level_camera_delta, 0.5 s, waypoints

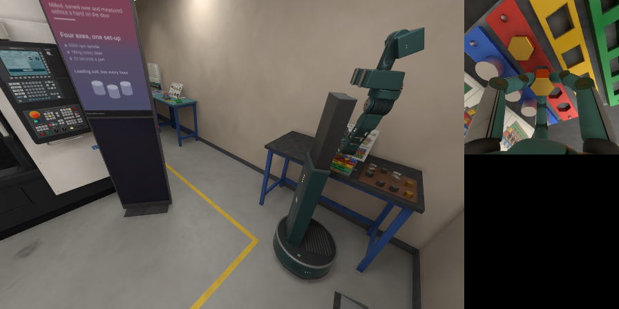R 980 699 1279, 0 100 0, -97 0 25, 30, tips 0 -22 152, 21 12 152, -20 12 152. Base. Camera 775, 2 50 87, 100 -4 0

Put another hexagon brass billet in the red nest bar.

R501510501498500500485t500519491i478486487m522487488 B500500500
